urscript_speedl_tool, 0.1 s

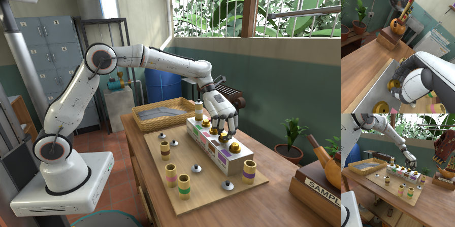R 205 432 697, 2 100 1, 43 0 -90, 23, tips 21 44 176, 34 87 178, 9 88 178, -15 61 79, -31 60 72. Base. Camera 568, -3 42 91, 100 7 0

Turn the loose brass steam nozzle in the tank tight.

speedl(in_tool([-0.001, -0.002, 0.003, -0.03, 0.00, 1.19]), a=5)
rq_move(241)
set_thumb([0.000, 0.000, 0.000])
set_index([0.000, 0.000, 0.000])
set_middle([0.000, 0.000, 0.000])
set_ring([0.000, 0.000, 0.000])
set_little([0.000, 0.000, 0.000])
set_base([0.000, 0.000, 0.00])
